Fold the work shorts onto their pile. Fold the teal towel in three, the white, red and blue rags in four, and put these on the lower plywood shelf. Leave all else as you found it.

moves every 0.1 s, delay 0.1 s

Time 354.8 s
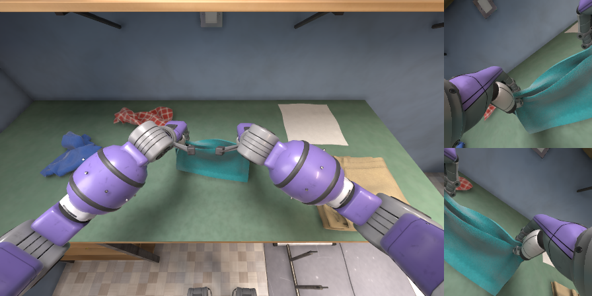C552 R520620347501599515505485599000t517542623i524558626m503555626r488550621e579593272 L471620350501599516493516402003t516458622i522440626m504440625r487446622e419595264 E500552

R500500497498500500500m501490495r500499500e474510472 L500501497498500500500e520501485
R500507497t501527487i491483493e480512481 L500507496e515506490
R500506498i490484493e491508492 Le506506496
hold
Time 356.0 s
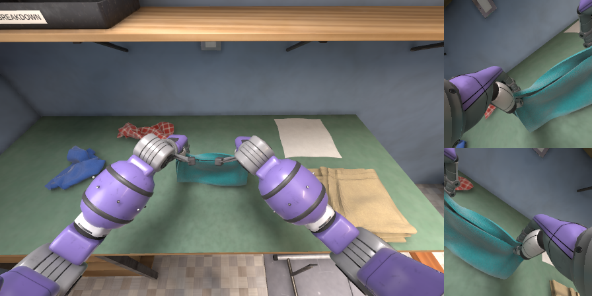C546 R519626349501599513504487599000t514543623i518558626m502555625r488549621e571601267 L470626351501599514494514401003t516458623i522440625m504440625r487446622e424600261 E499545

E486376
E487382
E489405
E493440
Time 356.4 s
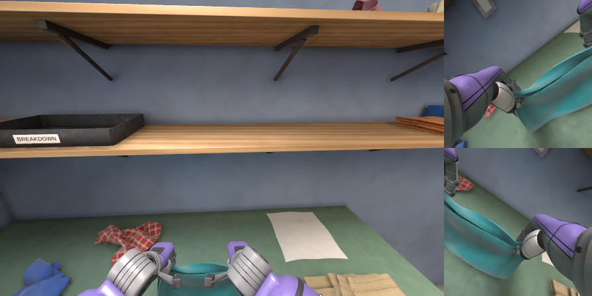C514 R512637347500599513498487599000t514543623i518558626m502555625r488549621e569612269 L463637347500599514500514401003t516458623i522440625m504440625r487446622e423611255 E496514

hold
hold
hold
hold
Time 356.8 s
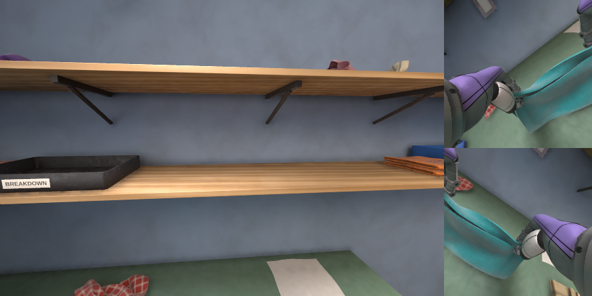C508 R511639348500599513497487599000t514543623i518558626m502555625r488549621e568614270 L461639347500599514501514401003t516458623i522440625m504440625r487446622e422613254 E495508

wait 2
R500492500501500500500 L500492499501500500500
R500484499502500500500 L500484499502500500500
R500480499503499500500 L500480499503500501500
R500481500503499500500 L500481499503500501500
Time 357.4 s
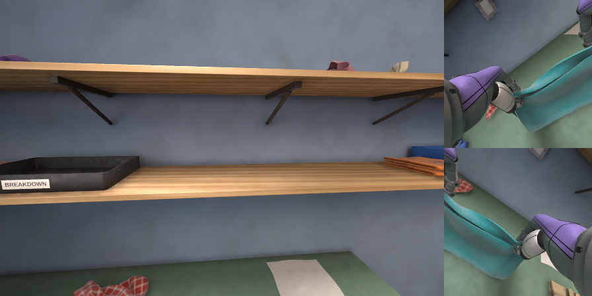C508 R511634348500599515497485599000t514543623i518558626m502555625r488549621e568613271 L461634347500599516501516401003t516458622i522440626m504440625r487446622e422613254 E495508

R500480500503500500500 L500480499503500500500
R500480500503500500500 L500480499502500500500m500510496
R500479500503499500500t505526486 L500479499503500501500r500501500
R501479500503499500500 L500479499503500501500
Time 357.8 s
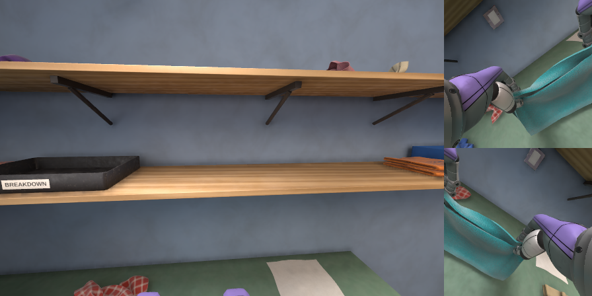C508 R511626348499598520496480598000t514543623i518558626m502555625r488549621e568612273 L461626346499598520501520402003t516458622i522440626m504441625r487446622e421612256 E495508

R501478500503499500500 L500478499503500500500
R500477499503500500500 L500478499503500500500
R499477499504500500500e501494508 L500477499503500501500
R500477500504499500500 L500476499503500501500
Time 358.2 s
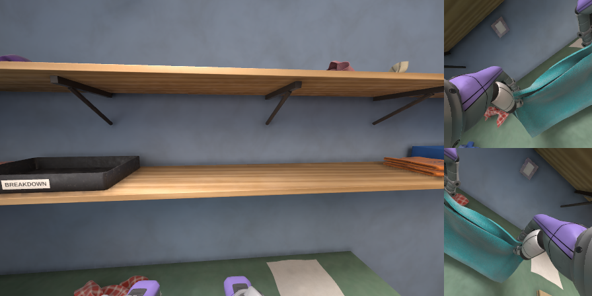C508 R511617348499597524495476597000t514543623i518558626m502555625r488549621e568611275 L461618346499597524501524403003t515458622i522440626m504441625r487446622e421611257 E495508

R500475500504499501500 L500474499504500500500
R500475499503499501500 L500475499504500500500
R500473499504499500500 L500474500504500501500
R500472500504500500500 L500473500503500501500
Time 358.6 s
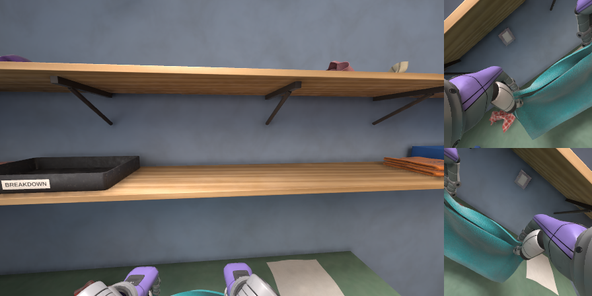C508 R511606348498595530494470595000t514543623i518558626m502555625r488549621e568608280 L461606346498595530501530405003t515458622i522440626m504441625r487446622e420608262 E495508

R500471501504500500500 L500472500503500500500
R500470500503500500500 L500470500504500500500
R500471499503500500500 L500470500504500500500
R500469499504500500500 L500469499504500500500
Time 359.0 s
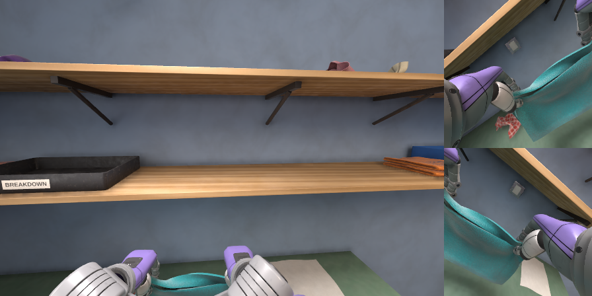C508 R511595348498594534494466594000t514543623i518558626m502555625r488549621e566605284 L461595346498594534501534406003t515458622i522440626m504441625r487446622e421606266 E495508

R500469500504500500500e496487516 L500469499504500501500
R500468500504500500500e496485517 L500468500504500501500e499486518
R500469500504500500500 L500468501503500500500e499484518
R500468500504500501500 L500468500504500500500i498519492e501485518
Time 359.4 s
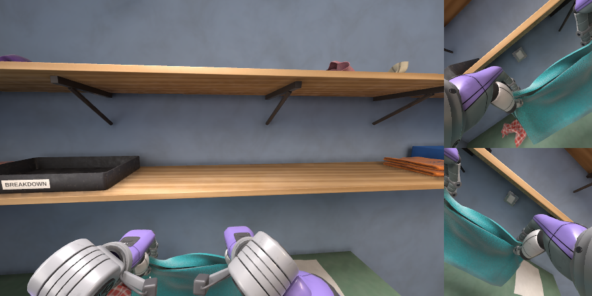C508 R511580348498592540494460591000t514543623i518558626m502555625r488549621e563598292 L461580346497592540500540408003t515458622i522440626m504441626r487446622e421599275 E495508

R500468500504500501500 L500468500504500500500e503485517
R500471500504500500500 L500471500503500500500
R500480500 L500480500503500500500
hold
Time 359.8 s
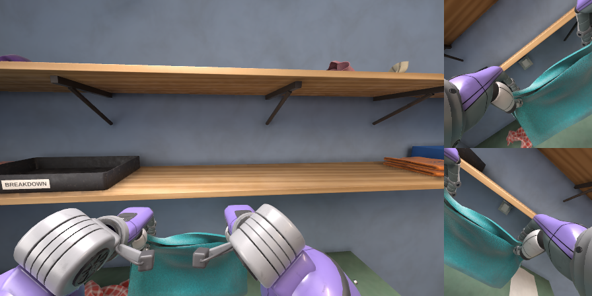C508 R511567348497589546495454589000t514543623i518558626m502555625r488549621e560592297 L461567346497589545500545411002t515457622i520440626m503441626r487446622e422594281 E495508

hold
hold
hold
R500486500502500500500 L500487500501500501500
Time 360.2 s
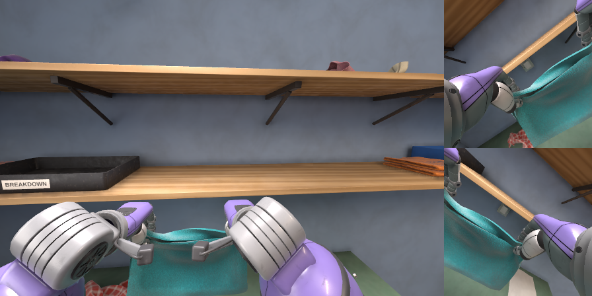C508 R511566348497589545494455589000t514543623i518558626m502555625r488549621e560592297 L461566346497589545500545411002t515457622i520440626m503441626r487446622e422594281 E495508

R501473501503499500500 L499474500503500501500
R501467501504499500500 L499467500504500500500
R500470501504500501500e500477514 L500469500504500500500
R500469500504500501500e505472515 L500469500504499500500
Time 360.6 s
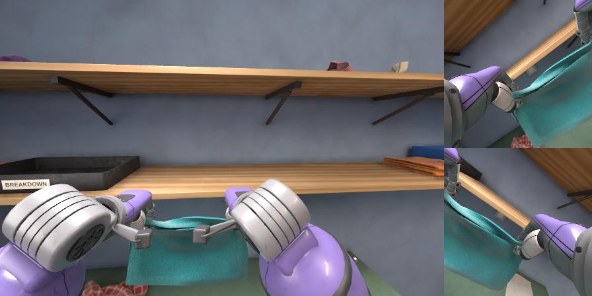C508 R511555349497587549494451587000t514543623i518558626m502555626r488549621e559584302 L461556347497587549500549413002t515457622i520439626m503441626r487446622e424586287 E495508

R501470500504500500500e502474513 L500470501504500501500
R500469501505500500500e497477510 L500469502505500501500
R499471502505500500500m503490495 L500470502505500500500
R500471502504500500500 L499471502505500500500
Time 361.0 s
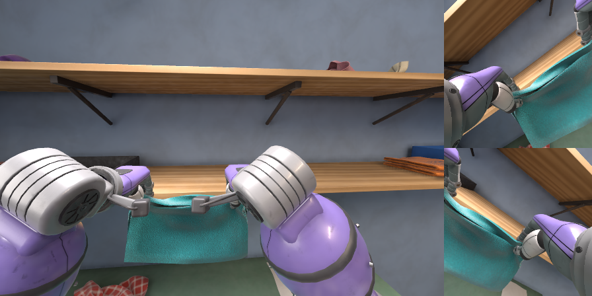C508 R511542349497584555494445584000t514543623i518558626m502555626r488549621e558574307 L461542347496584555500555416002t515457622i520439626m503441626r487446622e425578293 E495508

R500472502504500501500e501477508 L500472502504500500500
R500473503504500501500e507474507 L500473502504500500500
R500474503504500500500e505476505 L500474503504500501500
R500474503504500500500 L500475503504500501500
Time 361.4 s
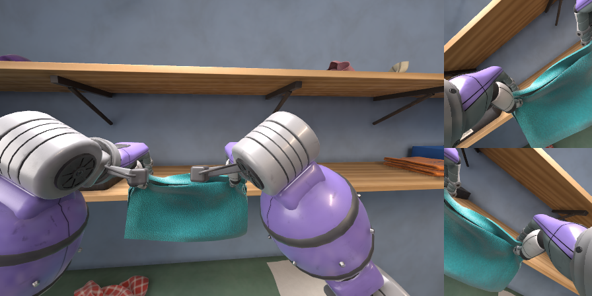C508 R511530350496581559495441580000t515543623i518558626m502555626r488549621e559564310 L461530348496580559500559419002t515457622i520439626m503440626r487446622e427570297 E495508

R499477503504500501500 L499477503504500500500
R500477504504500501500 L499477503504500500500
R500478504504500500500 L500479504504500500500
R500479504505500500500 L500479505505500500500
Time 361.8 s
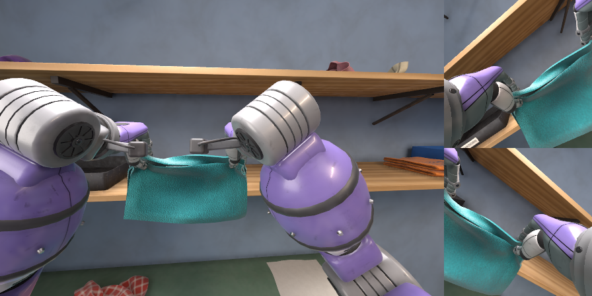C508 R510520352496577563495437577000t515543623i518558626m502555626r488549621e558557311 L461520350496577563499563423002t515457622i520439626m503440626r487446622e428564299 E495508

R499481505505500500500 L500480505505500500500
R499482506505500500500 L499481506505500501500
R499482507505500501500 L499482507505500501500
R500483509505500501500 L499483509505500500500
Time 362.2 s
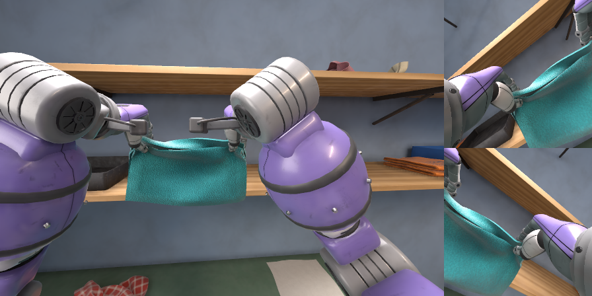C508 R510512355496573568495431573000t514543623i518558626m502555626r488549621e557553312 L461512353495573569499569427002t515457622i520439626m503440626r487446622e428559300 E495508

R500483509505500500500 L500483509505500500500
R500484509504500500500 L499484509505500500500
R499485508504500501500 L499485508504500500500
R499490505 L499490505503500500500
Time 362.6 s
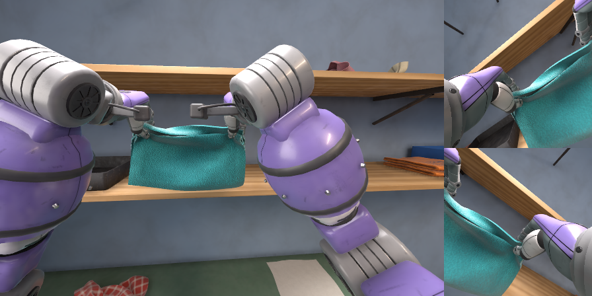C508 R510504359496569573496427568000t514543623i518558626m502555626r488549621e557550312 L461505357495568573499573432002t515457622i520439626m503440626r487446622e429556301 E495508

hold
hold
hold
hold
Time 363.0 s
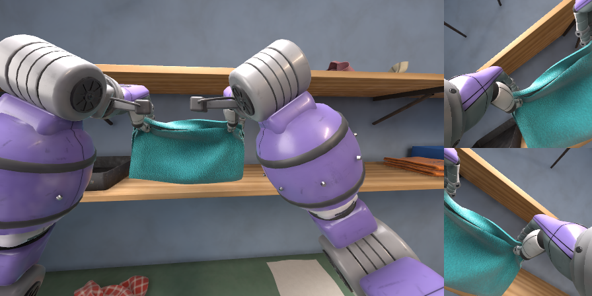C508 R510503360495567574496426567000t514543623i518558626m502555626r488549621e557550312 L461503358495567574499574433002t515457622i520439626m503440626r487446622e429555301 E495508

hold
hold
hold
hold
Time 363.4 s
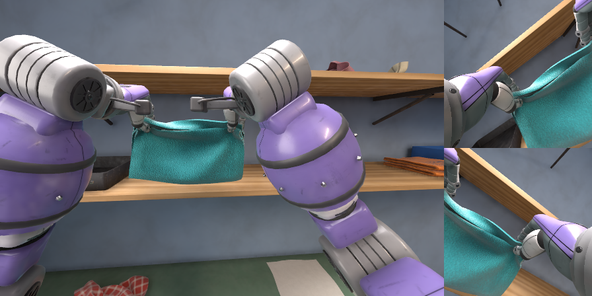C508 R510503360495567574496426567000t514543623i518558626m502555626r488549621e557550312 L461503358495567574499574433002t515457622i520439626m503440626r487446622e429556301 E495508

hold
B506504500
B518511500
L498501503 B531518500
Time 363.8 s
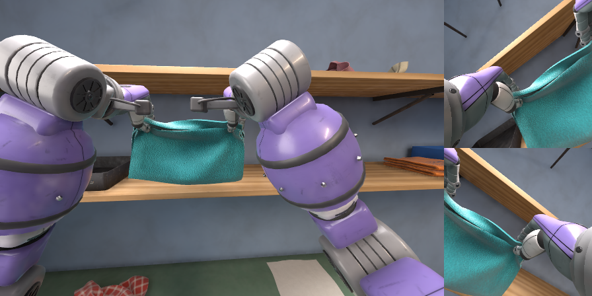C508 R510503360495567574496426567000t514543623i518558626m502555626r488549621e555550315 L461502358495567574499575433002t515457622i520439626m503440626r487446622e428556303 E495508

R495502507500500499500 L496503507499500500500 B538521500
L496503507 B535519500
B523513500
hold
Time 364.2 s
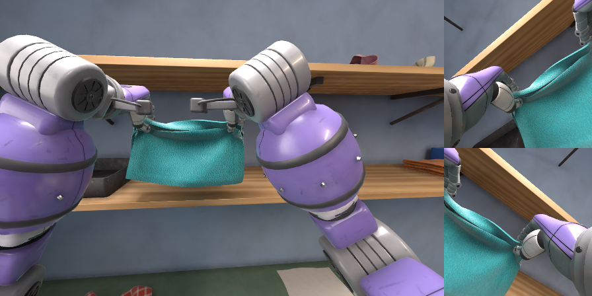C509 R510503360496568574495426567000t514543623i518558626m502555626r488549621e557549311 L461504358495568573499573432002t515457622i520439626m503440626r487446622e430555300 E495508

hold
hold
hold
hold
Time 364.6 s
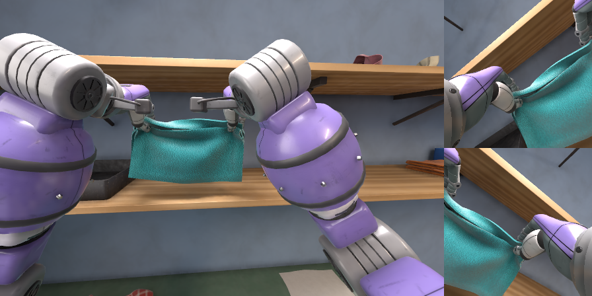C508 R510502360495567574496426567000t514543623i518558626m502555626r488549621e556550313 L461502358495567574499574433002t515457622i520439626m503440626r487446622e429555302 E495508

R499501503
hold
hold
hold
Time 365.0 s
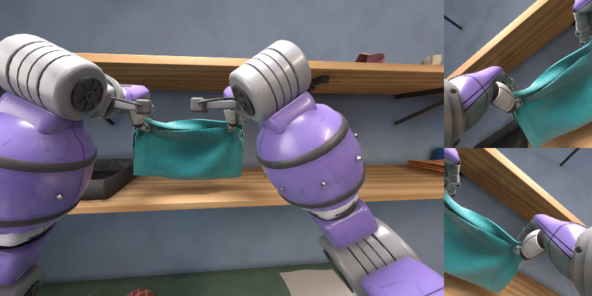C508 R510503360495567574496426567000t514543623i518558626m502555626r488549621e557550312 L461503358495567574499574433002t515457622i520439626m503440626r487446622e429555301 E495508

hold
hold
hold
hold
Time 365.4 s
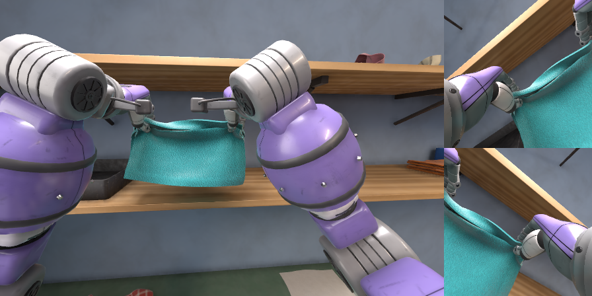C508 R510503360496567574496426567000t514543623i518558626m502555626r488549621e557550312 L461503358495567574499574433002t515457622i520439626m503440626r487446622e429555301 E495508

hold
R499500507501500500500 L499500507501500500500
R499501513503500500500 L499501513503500500500
R499502517504500500500 L499502517504500500500
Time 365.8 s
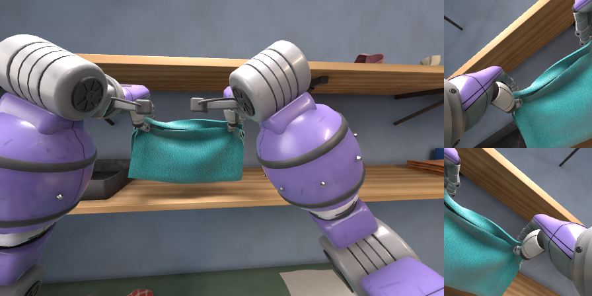C508 R510503361495567574496425566000t514543623i518558626m502555626r488549621e557550312 L461503359495567574499574433002t515457622i520439626m503440626r487446622e429555301 E495508

R499502517504500500500 L499502517504500500500
R498502518504500501500 L498502518504500500500
R498502519504500501500 L498502518504500500500
R498502521504500500500 L498503520504500501500
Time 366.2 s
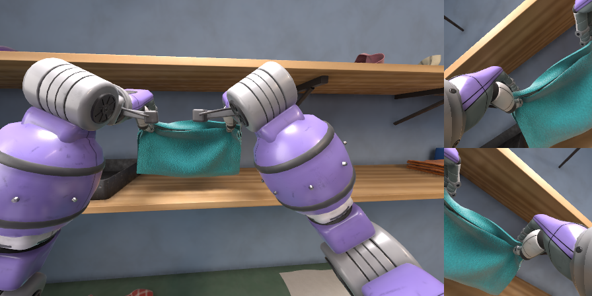C508 R509503370495562578496422562000t514543623i518558626m502556626r488549621e557553312 L460503367495562578499578438002t515457622i520439626m503440626r487446622e430559301 E495508

R499502521504500500500 L499503522505500501500
R499502522505500501500 L499502523505500500500
R498503524506500501500 L498502524505500500500
R498503525505500500500 L498503525505500500500
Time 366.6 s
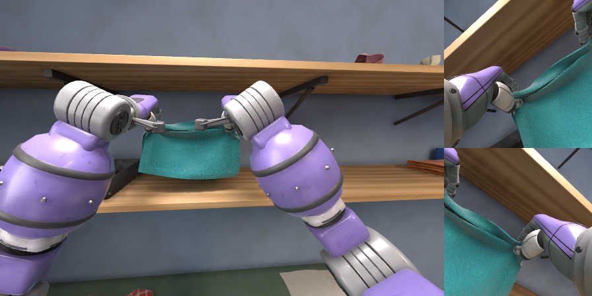C508 R509504379495557582497418557000t514543623i518558626m502556626r488549621e557556312 L460504377495557582498582443002t515457622i520439626m503440626r487446622e431561300 E495508

R498503526504500500500 L497503526505500500500
R498502527504500501500e500499500 L497502527504500500500
R497503527e503493500 L498502527
R499502527502500500500e504489501 L498502526502500500500
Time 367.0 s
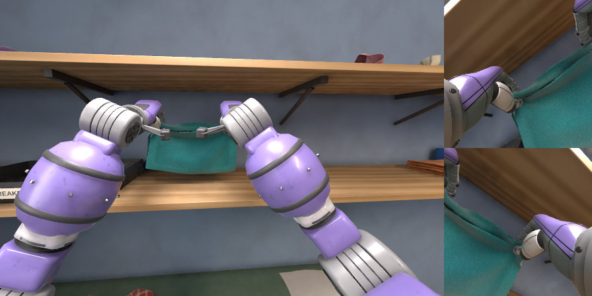C508 R508505389495553585497415553000t514543623i518558626m502556626r488549621e557556312 L459505387495553585498585447002t515457622i520439626m503440626r487446622e432562301 E495508

R499502527502500500500e499491501 L498502526502500500500
R498502526502499500500 L498503526502500500500
R497501524502499500500 L498501524
R498501523502500500500 L498502524502500500500e501489502
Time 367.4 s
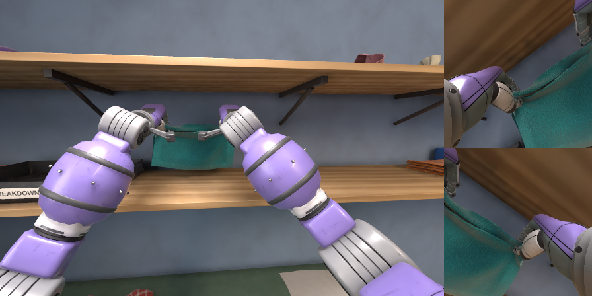C508 R507506401495551586497414551000t514543623i518558626m502556626r488549621e556552312 L458506398495551586498586449002t515457622i520439626m503440626r487446622e435559302 E495508

R499502523 L498501523e498486501
R498502521502500500500 L497501521502500500500e501487501
R498501520 L498501519502500500500
R498501518502500501500 L499502518
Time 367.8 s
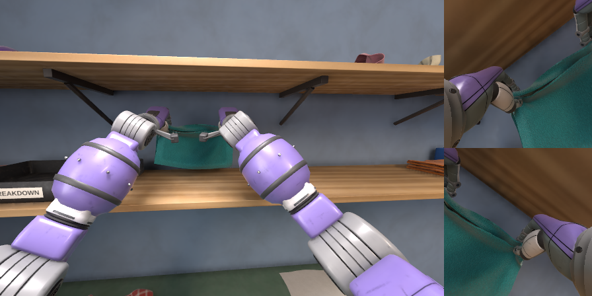C508 R507507412495549587496413549000t514543623i518558626m502556626r488549621e551548312 L458507409495549587498587451002t515457622i520439626m503440626r487446622e437553303 E495508

R499502518 L499502518501500500500
R499501517 L499501517502500500500
R499500514501500500500 L498500514
R499501508 L499501508
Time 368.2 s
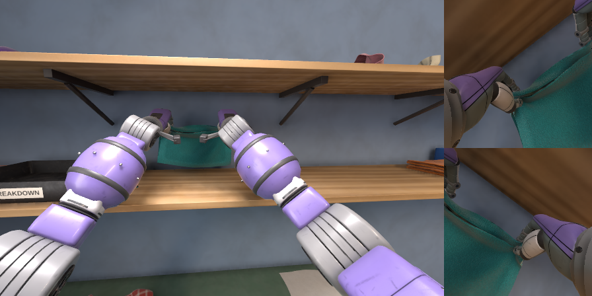C508 R506507419494548588497412548000t514543623i518558626m502556626r488549621e547545312 L457507416495548588498588452002t515457622i520439626m503440626r487446622e440549304 E495508

L500500503
hold
hold
hold
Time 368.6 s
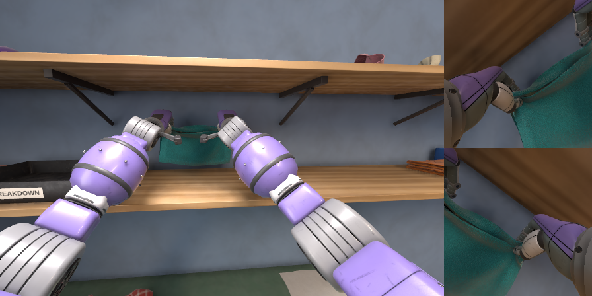C508 R506507421494547588497412547000t514543623i518558626m502556626r488549621e545544312 L457507419495547588498588453002t515457622i520439626m503440626r487446622e442547304 E495508

hold
hold
hold
hold
